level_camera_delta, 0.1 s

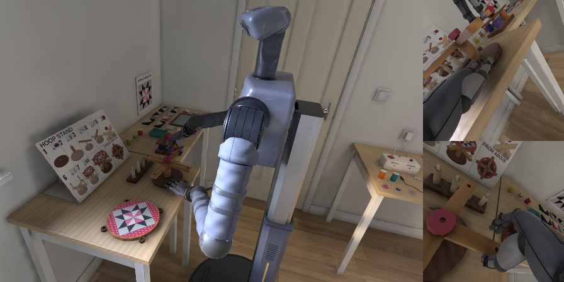R -139 696 1129, 0 100 0, -89 0 45, 50, tips 15 15 124, 24 79 125, 6 80 125, -10 40 66, -22 39 59. L -76 827 919, -19 95 26, 54 32 -78, 30, tips 56 -104 74, 27 -144 96, 4 -154 102, -18 -145 97, -40 -124 84. Base. Camera 1650, 4 48 88, 100 -8 0

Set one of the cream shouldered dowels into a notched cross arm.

R502489499500500500495t501505500i500500500m500500500r500500500l500500500 L500509496496499497485t500500500i500501501m499517515r500501500l500499499 B500500500
